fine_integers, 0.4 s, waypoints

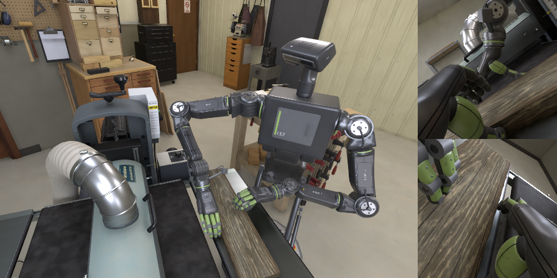R 418 -213 6, -4 8 -100, 75 66 2, 96, tips 14 -36 106, 19 129 108, 4 130 108, -12 131 105, -31 125 84. L 330 -124 48, 46 -52 -72, -49 54 -69, 63, tips 15 -6 124, 21 -83 126, 4 -84 125, -12 -84 121, -27 -82 111. Camera 998 4 769, -79 -34 -52, -42 91 5
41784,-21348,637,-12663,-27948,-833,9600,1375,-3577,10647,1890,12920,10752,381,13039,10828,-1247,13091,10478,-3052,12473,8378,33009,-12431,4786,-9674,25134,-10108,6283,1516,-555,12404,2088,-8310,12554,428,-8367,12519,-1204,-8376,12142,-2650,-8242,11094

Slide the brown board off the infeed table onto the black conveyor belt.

45641,-21562,714,-12093,-28189,-840,9600,1649,-3638,10613,2170,12967,10705,381,13040,10822,-1244,13089,10483,-3024,12448,8425,37875,-14200,4647,-10021,24782,-9993,5254,1489,-1383,12483,2104,-8310,12555,423,-8475,12514,-1209,-8415,12141,-2748,-8605,10955
